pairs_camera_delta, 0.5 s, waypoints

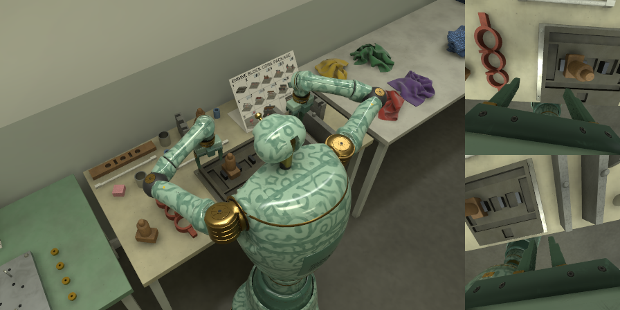R 279 -148 1582, 3 65 75, 82 -45 35, 24. L -97 26 1564, 4 65 76, 91 -34 24, 88. Base. Camera 2221, -4 -65 -76

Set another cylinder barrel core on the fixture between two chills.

R: position x=+0 y=+0 z=+0 rotation rx=+0.1 ry=+0.1 rz=+0.0 | L: position x=-152 y=+108 z=-80 rotation rx=+0.3 ry=+11.8 rz=+13.5 | base forward=+0 left=+0 turn_left=+0.0
